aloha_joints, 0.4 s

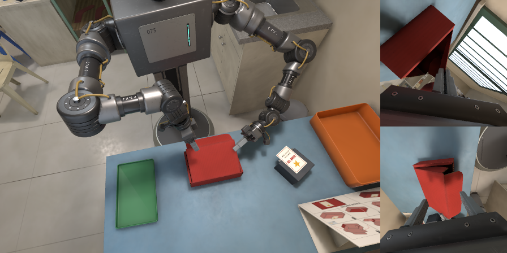R joints 97 13 -102 116 -68 -13 101, 469 -26 977, 21 22 -95, -98 1 -21, 77. L joints 56 51 -98 96 6 21 -7, 531 152 891, 32 -91 -26, 49 -7 87, 4. Torso joints 775. Base. Camera 810 -104 1717, -48 10 -87, 31 95 -6
[0.974, 0.890, -1.707, 1.667, 0.098, 0.369, -0.128, 0.03, 1.694, 0.223, -1.777, 2.020, -1.182, -0.224, 1.761, 0.70, 0.775, 0.000, 0.000, 0.000]

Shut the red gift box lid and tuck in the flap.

[0.965, 0.884, -1.705, 1.651, 0.105, 0.384, -0.123, 0.00, 1.727, -0.013, -1.865, 1.640, -1.225, 0.140, 1.756, 0.70, 0.777, 0.000, 0.000, 0.000]
